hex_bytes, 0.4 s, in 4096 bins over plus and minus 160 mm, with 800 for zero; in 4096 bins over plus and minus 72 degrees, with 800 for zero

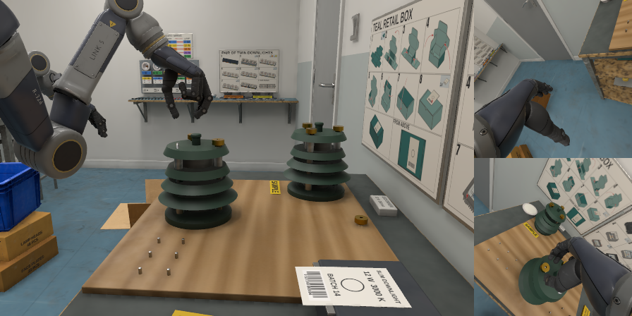R -109 92 765, 0 100 -1, 98 0 18, 31, tips 15 24 124, 23 70 125, 6 70 125, -10 40 66, -21 39 59. L -458 197 1051, 0 100 0, -70 0 -72, 96, tips 15 12 123, 21 -106 124, 4 -106 125, -13 -107 122, -28 -104 102. Base. Camera 321, 0 25 97, 100 0 0

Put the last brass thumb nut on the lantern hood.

615C0D91D8058027BEA6D8008008008008008008008008008008008008008008008047FF7FF800800800000800800800800800800800800800800800800800800800800800800
